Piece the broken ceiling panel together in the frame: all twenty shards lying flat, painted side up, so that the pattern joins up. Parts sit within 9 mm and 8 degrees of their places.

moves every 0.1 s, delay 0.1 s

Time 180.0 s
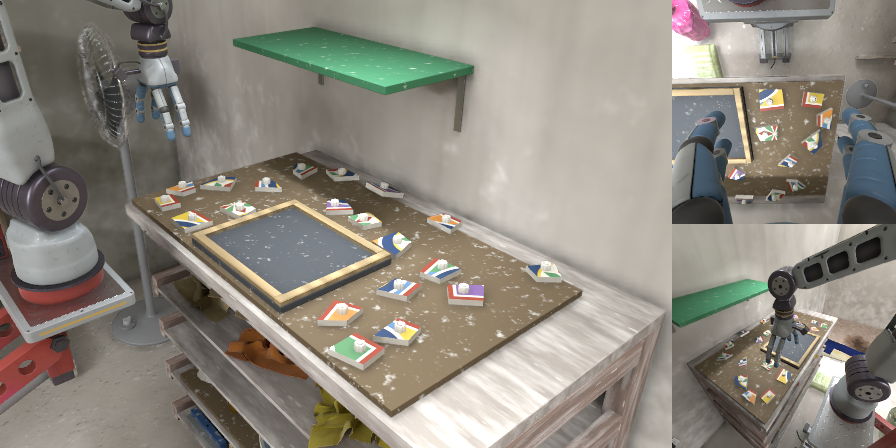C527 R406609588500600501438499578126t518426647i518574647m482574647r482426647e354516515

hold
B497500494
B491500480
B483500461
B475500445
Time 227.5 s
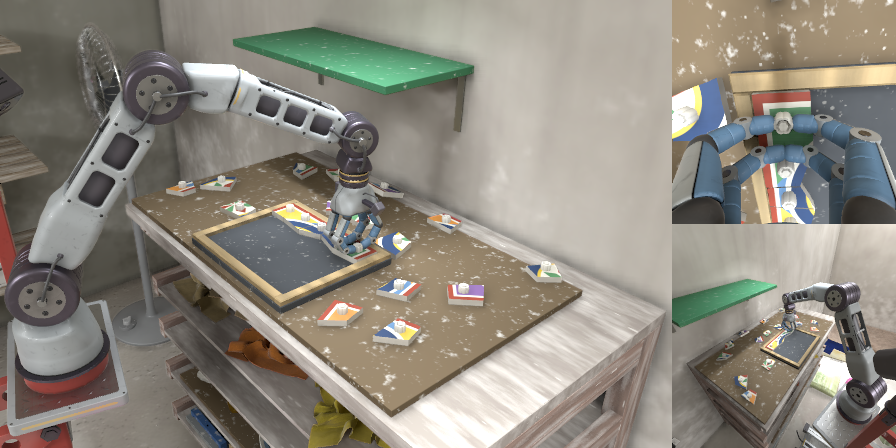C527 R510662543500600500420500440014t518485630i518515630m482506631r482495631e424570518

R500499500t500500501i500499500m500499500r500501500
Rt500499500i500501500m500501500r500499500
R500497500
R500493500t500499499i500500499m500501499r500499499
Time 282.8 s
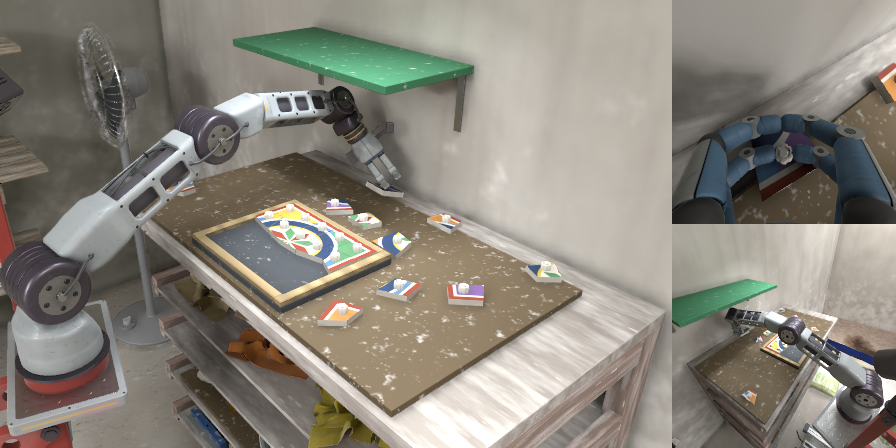C527 R538661629560579492509483402000t518492630i518504631m482516630r482483631e433608568

R473483505501492500500t500502499i500497498
R462489506501485500500
R454494505501479499500t500501499
R449493501501475499500
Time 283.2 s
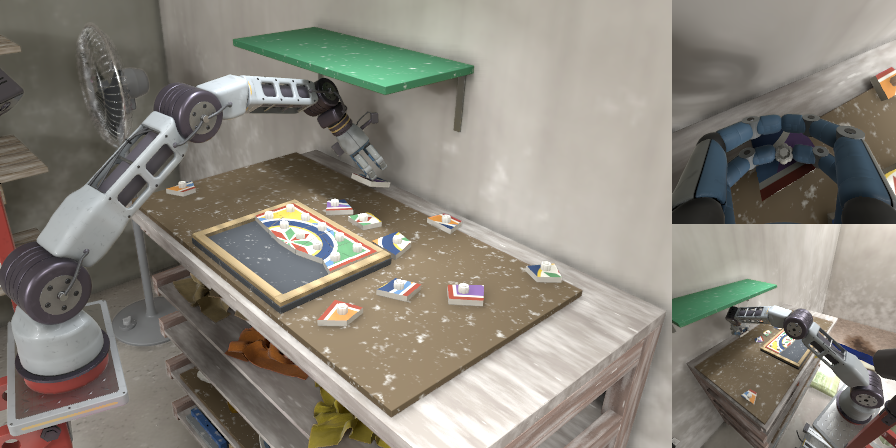C527 R524656632561579504527484405000t518492630i518504631m482516630r482483631e422590562

R447488496502475500500
R446484490501479501500
R448482483501486501500
R450481475500493501500
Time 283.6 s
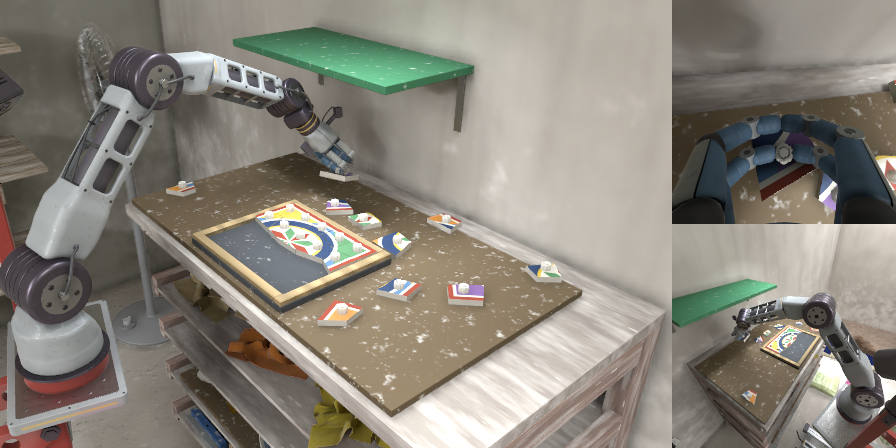C527 R503650629558578523552485416000t518491630i518504631m482516630r482483631e407571548

R453483468
R457489462i500498498
R462495459
R470499461
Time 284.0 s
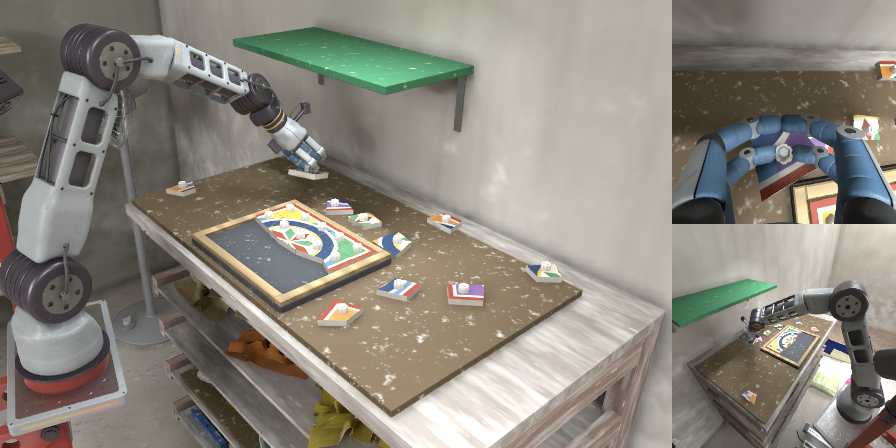C527 R485646615558578524554485417000t518491630i518504630m482516630r482483631e393559534

R478501467
R486504477
R492504487
R497503495
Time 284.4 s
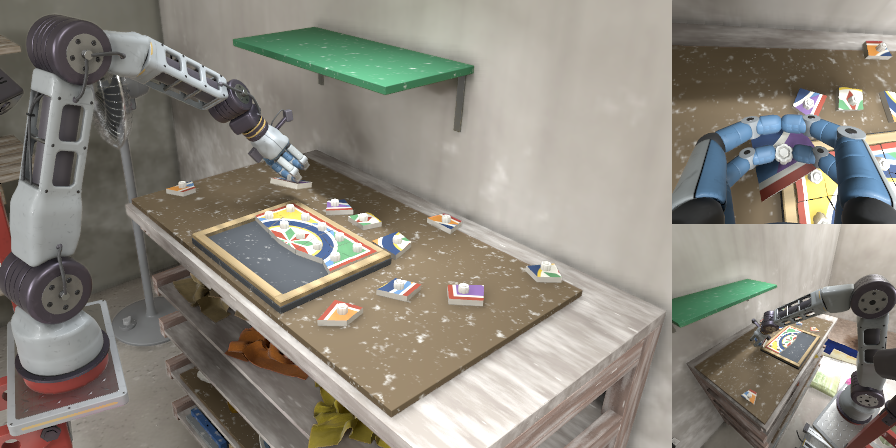C527 R478647604558578524554485417000t518491630i518504630m482516630r482483631e387556526

hold
hold
hold
B506502494
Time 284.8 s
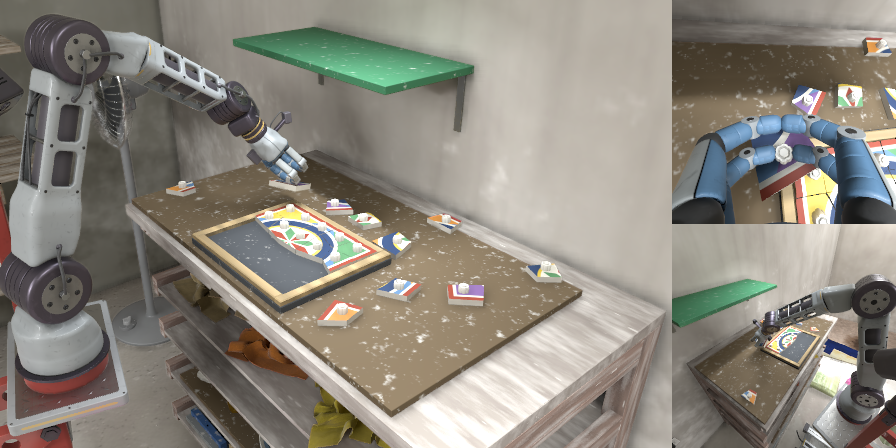C527 R478647604557578524554485417000t518491630i518504630m482516630r482483631e387556526

B519505481
B535509465
B547513454
B550516451
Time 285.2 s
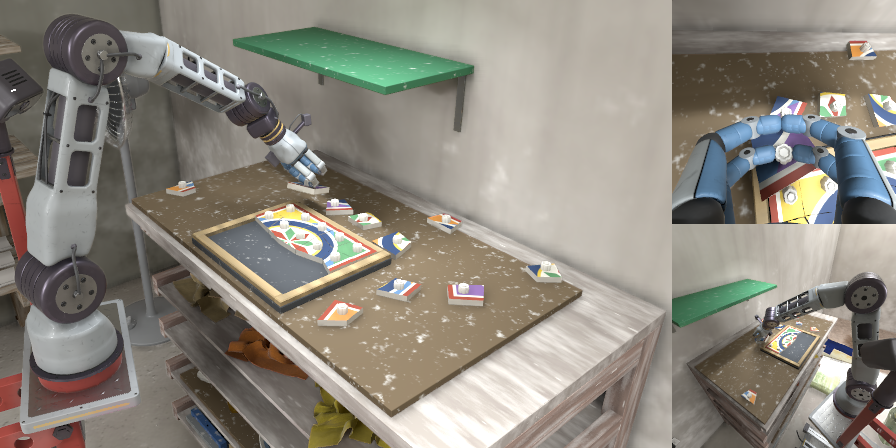C527 R498647596559578519547485413000t518491630i518504630m482516630r482483631e401556526

B544516456
B531512468
B514506484
hold
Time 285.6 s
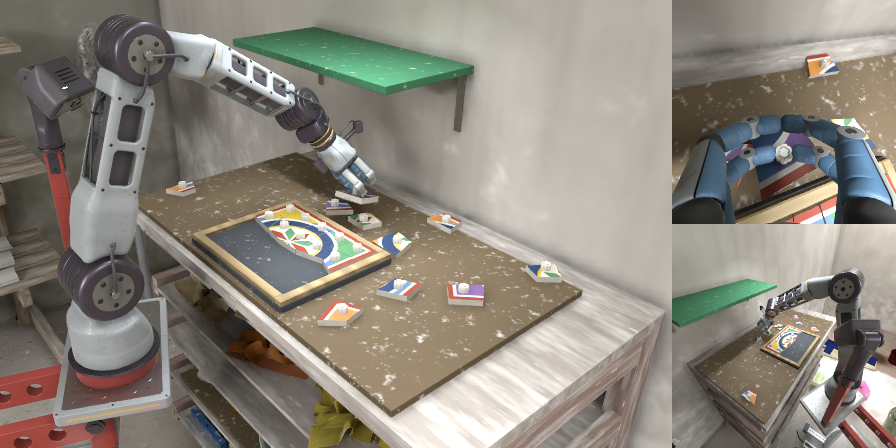C527 R520647586560579513539485409000t518491630i518504630m482516630r482483631e416556525

hold
hold
Rt500501499
hold
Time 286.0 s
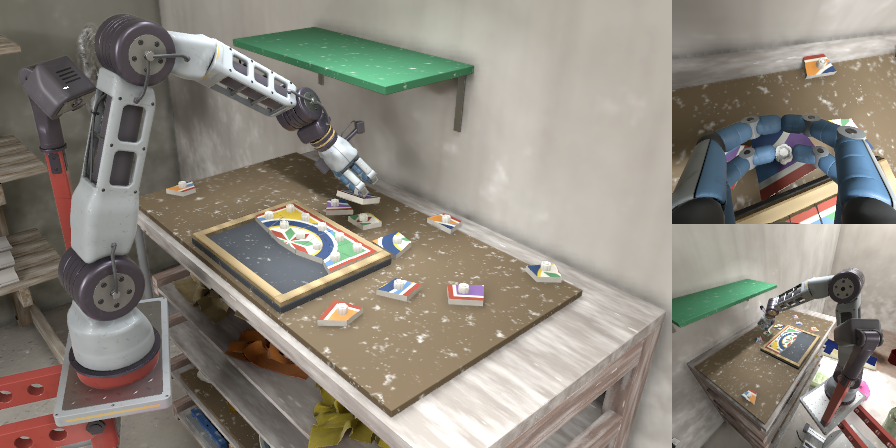C527 R519647586561578513539485409000t518491630i518504630m482516630r482483631e416556525

hold
hold
hold
hold
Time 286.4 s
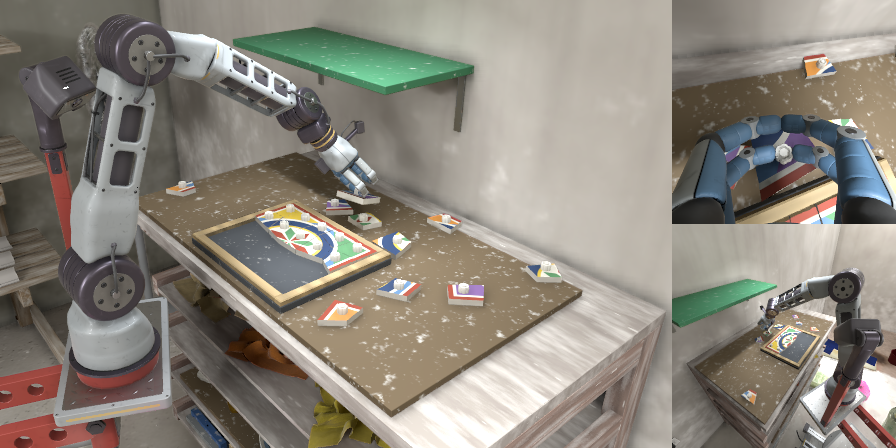C527 R519647586561578513539485409000t518491630i518504630m482516630r482483631e416556525

R499496499
R496491496
R490486488
R482486479
R471488470
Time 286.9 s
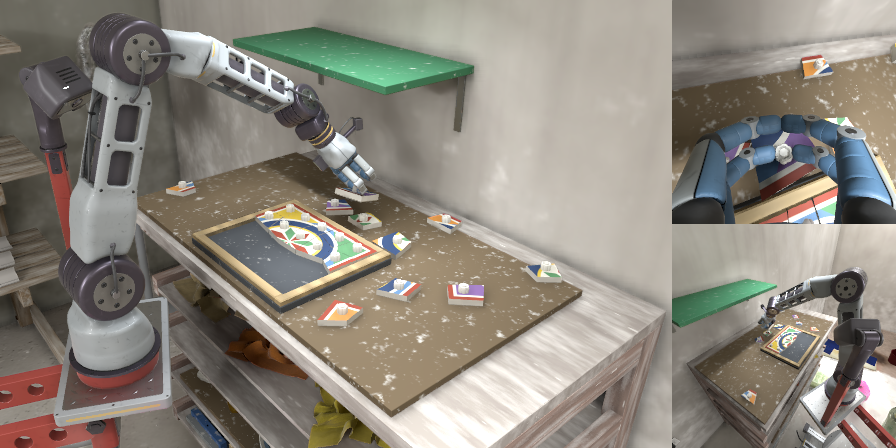C527 R517643583561578513539485409000t518491630i518504630m482516630r482483631e410554520

R463493466
R456496467
R453499472
R450499478
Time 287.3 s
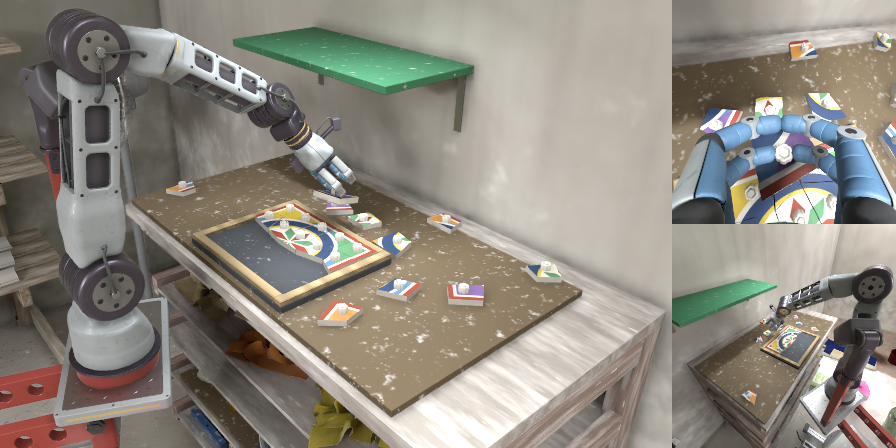C527 R501641570561578513539485409000t518491630i518504630m482516630r482483631e394551508

R452500484500498501500
R464500492500491501500
R478501497500483501500
R487501500501479500500
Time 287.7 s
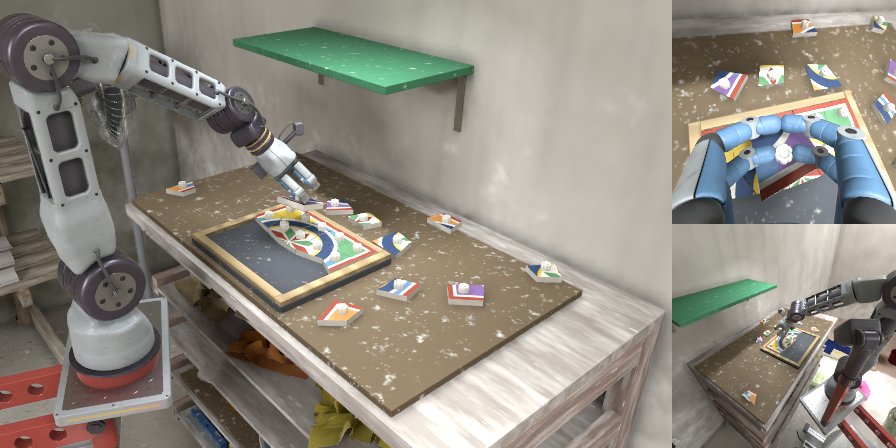C527 R484641565560578518546486412000t518491630i518504630m482516630r482483631e382551498

R490500501502479500500
R492500502502481500500
R493500502501482501500
R493500502501482500500
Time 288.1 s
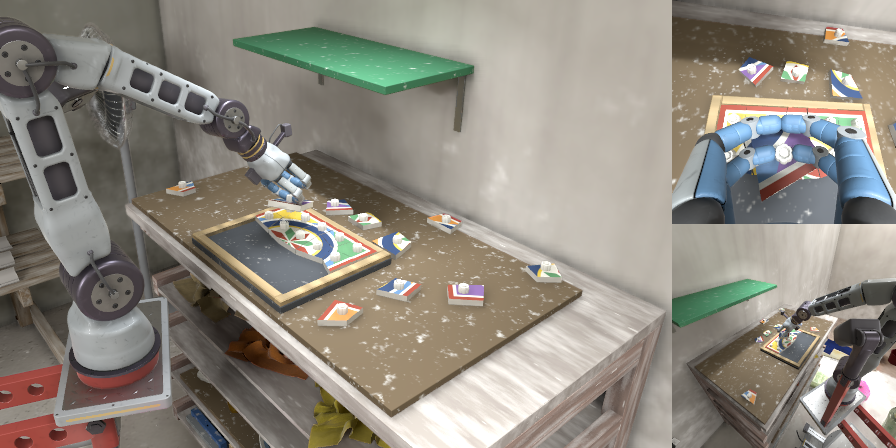C527 R480641566553577535568487428000t518491630i518504630m482516630r482483631e377552496

R493500501501481500500
R492500501501479500500
R492499502502478501500
R491499502502476501500
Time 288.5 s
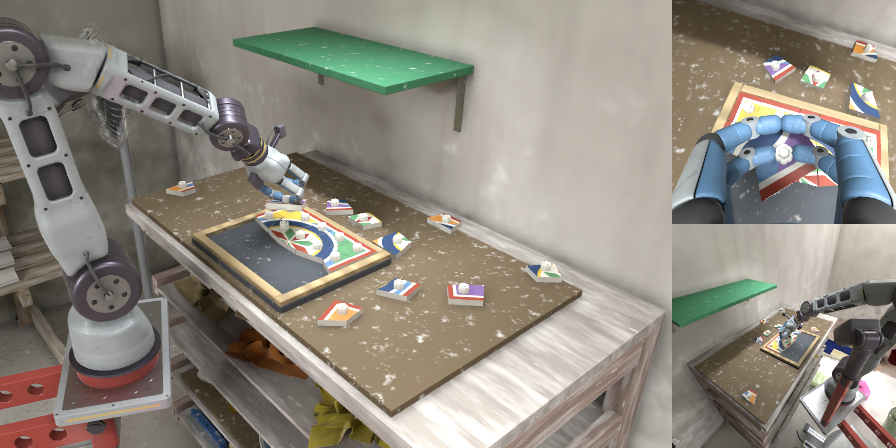C527 R477641566541577549585487448000t518491630i518504630m482516630r482483631e376552498

R489500502502471501500
R488500501502466500500
R488500501503463501500
R488500500503463501500
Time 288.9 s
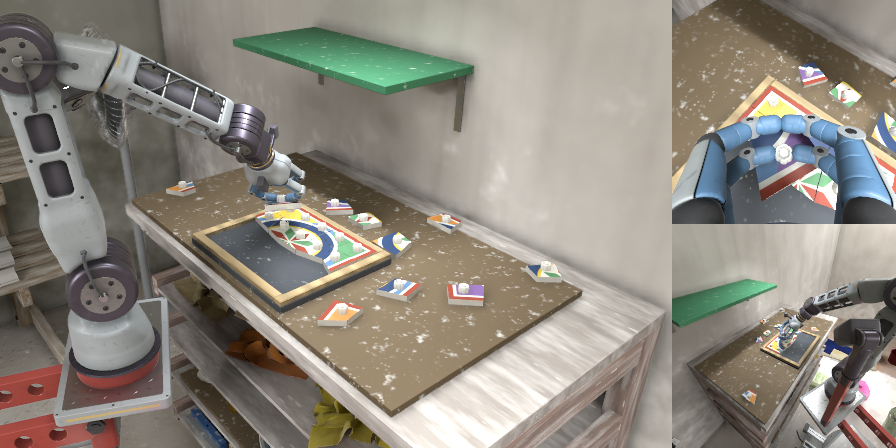C527 R472641567518576563598489486000t518491630i518504630m482516630r482483631e383551503

R488501500502463502500
R488501499501463502500
R489502499501463502500
R489502498501463502500
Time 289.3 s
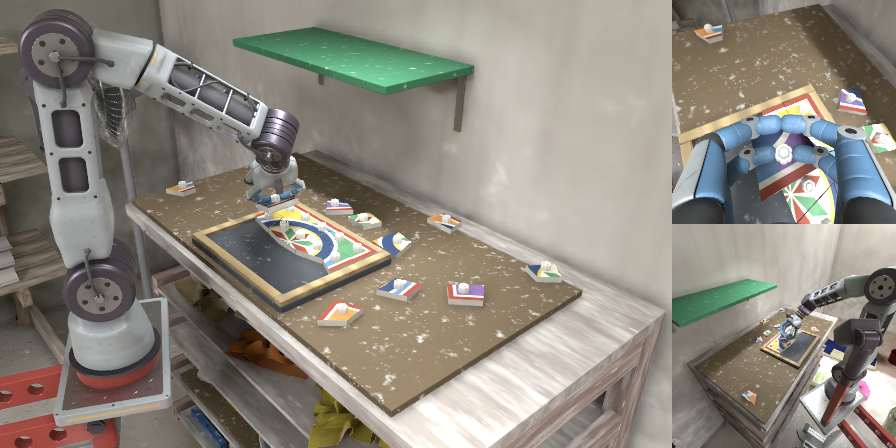C527 R466641567482574565593491536000t518491630i518504630m482516630r482483631e398551507

R490501498501464503500
R490501498501464503500
R491502499500464503500
R491502499500463503500
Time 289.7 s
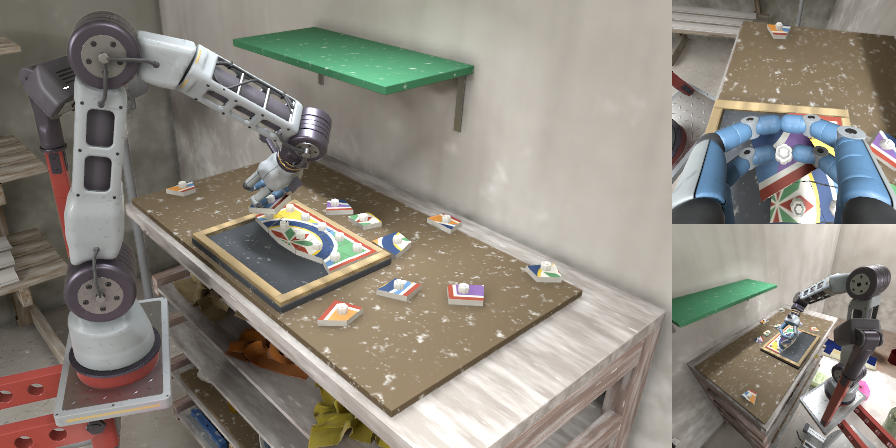C527 R461642566451572548564492577000t518491630i518504630m482516630r482483631e413553512

R492502498500463503500
R492502498500464502500
R493502499499464502500
R493502499499464502500
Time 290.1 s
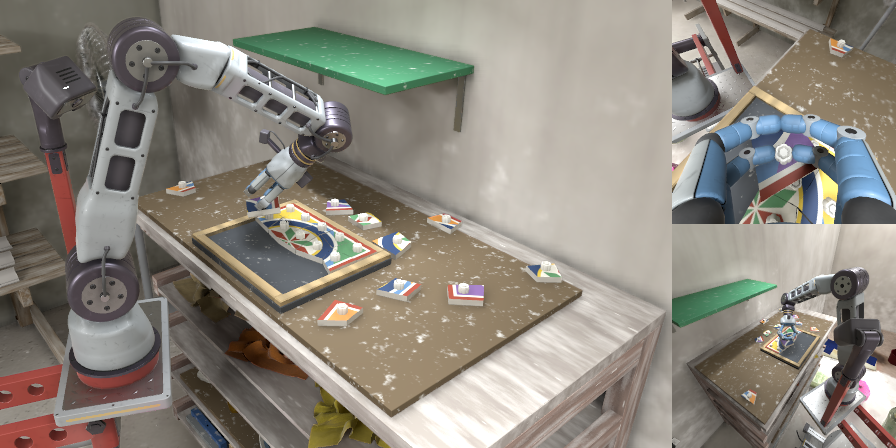C527 R457642565432571517519494598000t518491630i518504630m482516630r482483631e424557520

R493502499499464502500
R493502498499464502500
R494503499498464502500
R495503500498464502500
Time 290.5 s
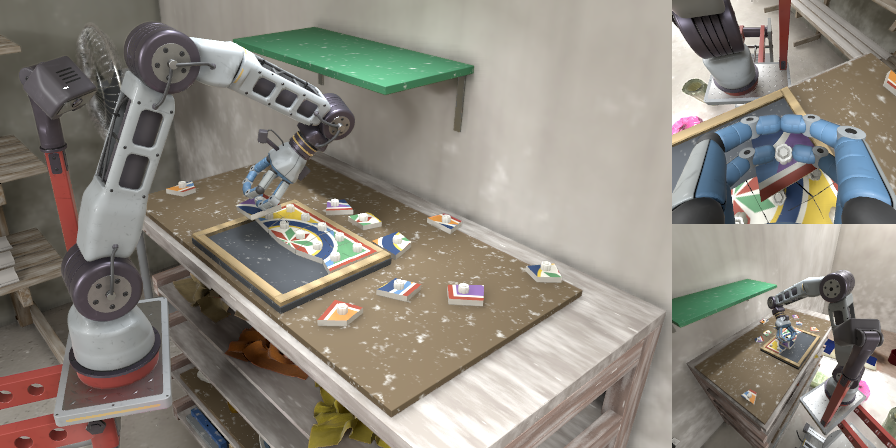C527 R454643563430569480468495595000t518491630i518504630m482516630r482483631e427560530

R495503500498464501500
R496504500498464500500
R495504501498464500500
R496505501498464500500
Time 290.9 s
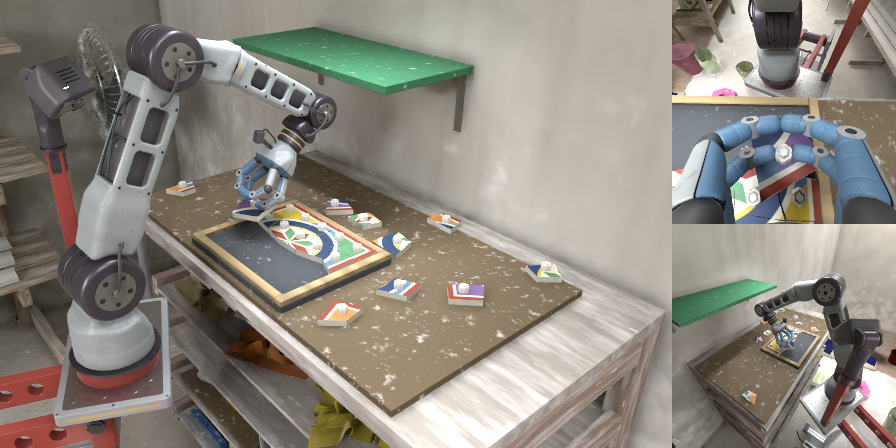C527 R453645562449567447426497568000t518491630i518504630m482516630r482483631e423561538

R496506501498463500500
R496507501498463500500
R496507503498464500500
R497508503498466499500
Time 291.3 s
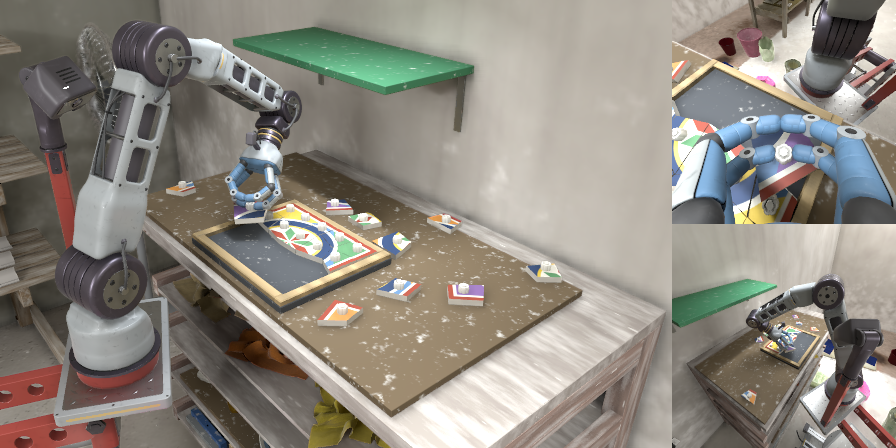C527 R452647562482565426403498523000t518491630i518504630m482516630r482483631e415560541

R498510502498470499500
R499510501499476499500
R499509501500485500500
R499508501500493500500
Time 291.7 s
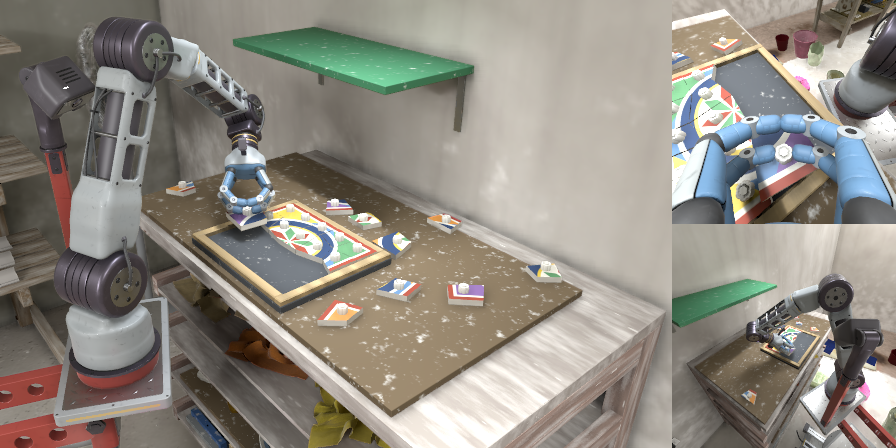C527 R452651562512563424401500484000t518491630i518504630m482516630r482483631e409559541

hold
hold
hold
R500500500
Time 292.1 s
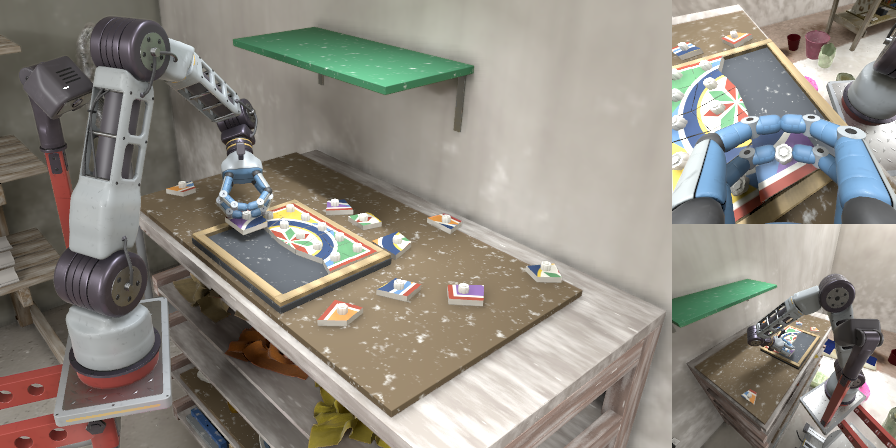C527 R452653563515563424402500481000t518491630i518504630m482516630r482483631e409559542

hold
hold
R500500499
hold
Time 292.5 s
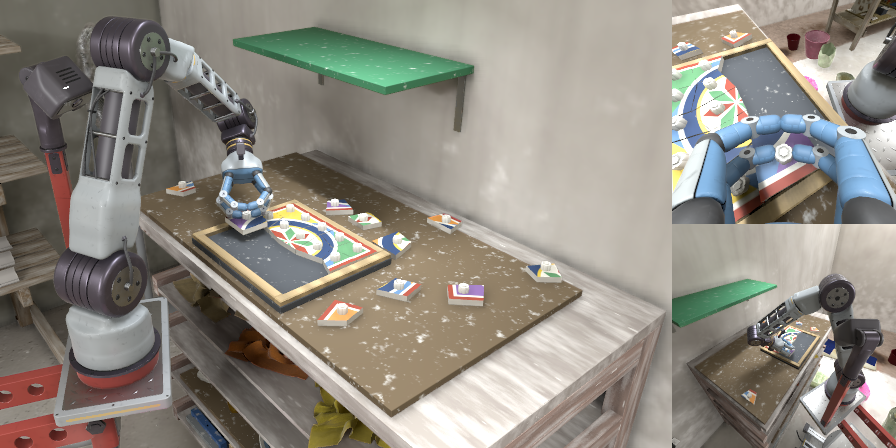C527 R452653563515563424402500481000t518491630i518504630m482516630r482483631e409559541

hold
Ri500497499
hold
hold
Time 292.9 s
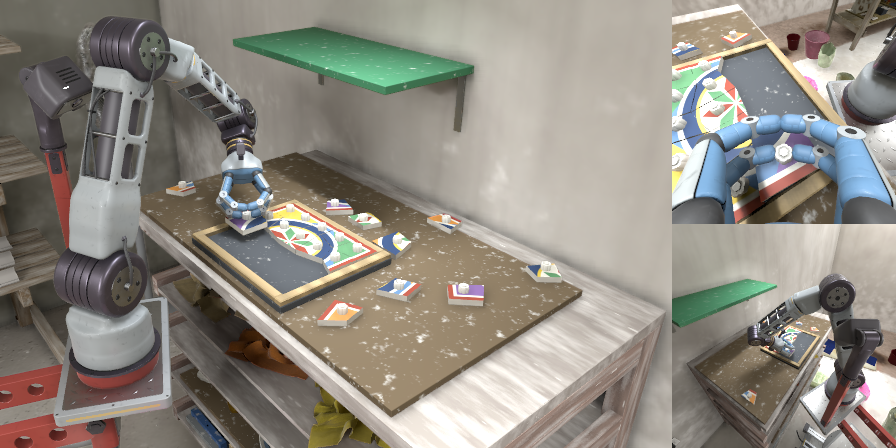C527 R452653562515563424402500481000t518491630i518504630m482516630r482483631e409559541

R499501500499499498500
R498503500498497496500
R498505500498496495500
R499507500
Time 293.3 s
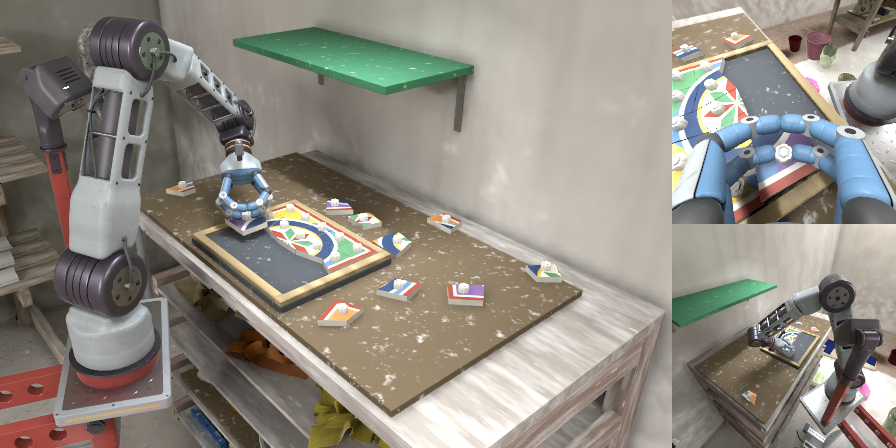C527 R452654562519562423402503478000t518491630i518504630m482516630r482483631e408559542

R500508501
R500509502
R500508502
R500506502
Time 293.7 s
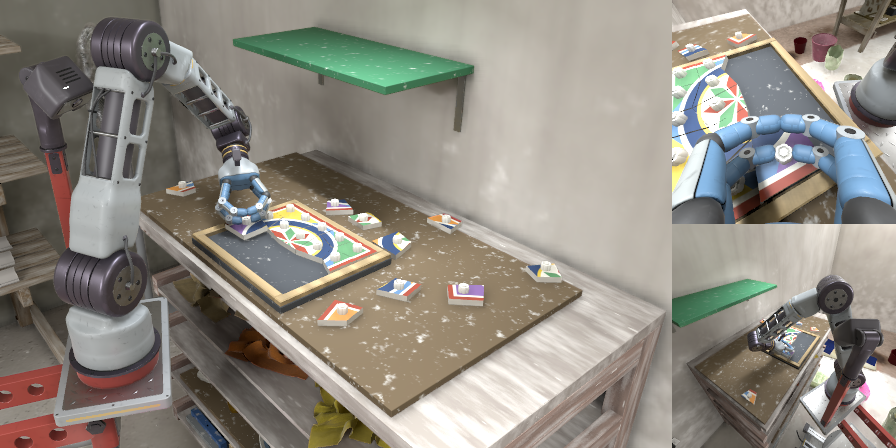C527 R452657563521561423403504477000t518491630i518504630m482516630r482483631e409560545

R500503501
hold
Ri500498498
hold
hold
Ri500498499
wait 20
Rt500500499i500500499m500498499r500502499
R500500500t500493501i500509500m500503500r500498499
R500499500t500486503i500518501m500508501r500494500
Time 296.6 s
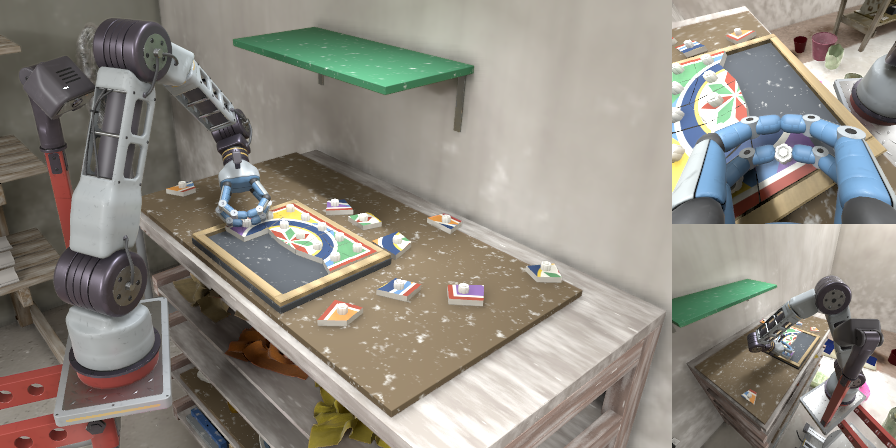C527 R452658563521561423403504477000t518491630i518505630m482516630r482483631e409560545

R500498500t500484502i500520501m500509501r500492500
R500494500t500489500m500508500
R502489500m500504500
R512485496502502501500t500500499i500502500r500499500
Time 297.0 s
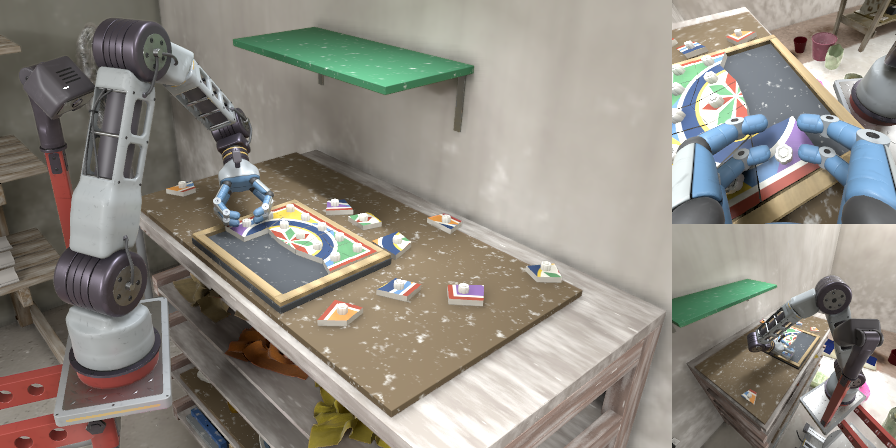C527 R452656563521561423403504477033t518474631i518524631m482524631r482475631e408560544

R524484490506505502500
R538488484512510502500
R548493481517515502500
R553497479520518502500
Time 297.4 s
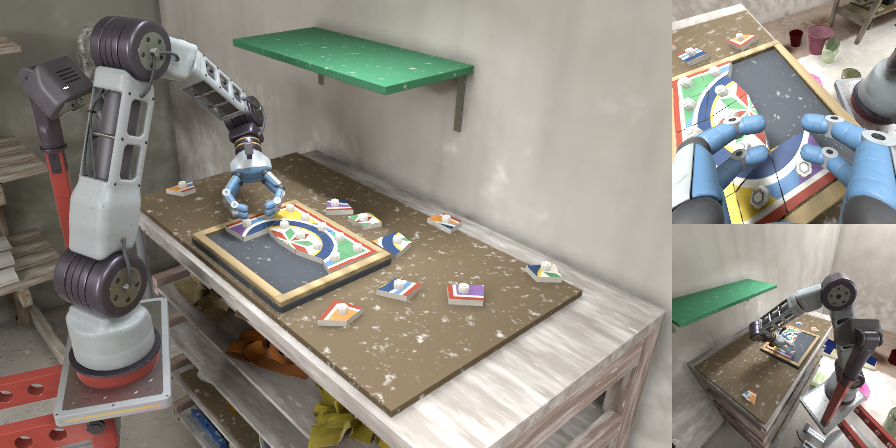C527 R463651559512570429401504487034t518475631i518525631m482525631r482475631e413557535

R553497479522518501500
R552497480524519499500
R551497480524519497500
R551497479524519496500
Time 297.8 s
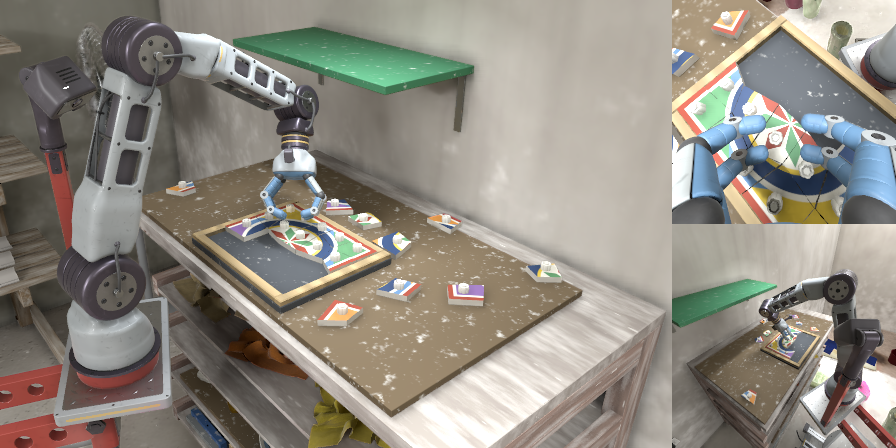C527 R484651551495589454401503515034t518475631i518525631m482525631r482475631e420557526

R551497479523518495500
R552498478522518494500
R550499478520516493500
R545502480516513493500
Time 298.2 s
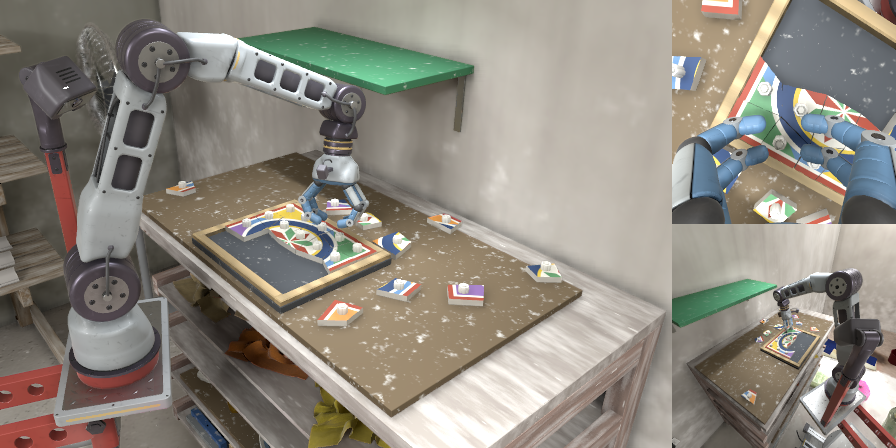C527 R504650543494599485409500540034t518475631i518525631m482525631r482475631e426558518

R537506483512510494500
R525509490507506496500
R513509494
R509505498
